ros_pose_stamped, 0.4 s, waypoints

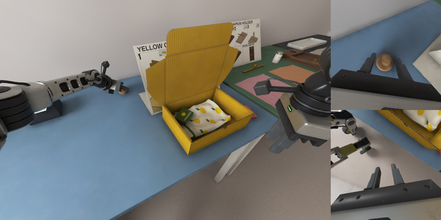R 323 -260 152, -1 0 -100, 96 -29 0, 30. L 730 276 29, 70 -25 -67, -33 -94 0, 55. Base. Head 3 43. Camera 123 4 437, 73 4 -68, 5 -100 0
right_pose: {position: {x: 0.3235, y: -0.2603, z: 0.1520}, orientation: {x: 0.802, y: 0.598, z: -0.004, w: 0.000}}
right_gripper: {position: 0.0301}
left_pose: {position: {x: 0.7298, y: 0.2759, z: 0.0291}, orientation: {x: 0.901, y: -0.154, z: 0.400, w: 0.068}}
left_gripper: {position: 0.0552}
base: {forward: 0.0000, left: 0.0000, turn_left: 0.000}
head: {pan: 0.050, tilt: 0.750}

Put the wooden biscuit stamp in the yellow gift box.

right_pose: {position: {x: 0.3234, y: -0.2604, z: 0.1519}, orientation: {x: 0.802, y: 0.598, z: -0.004, w: 0.000}}
left_pose: {position: {x: 0.7298, y: 0.2758, z: 0.0295}, orientation: {x: 0.901, y: -0.154, z: 0.401, w: 0.068}}
left_gripper: {position: 0.0172}
base: {forward: -0.0001, left: 0.0000, turn_left: 0.000}
head: {pan: 0.048, tilt: 0.750}
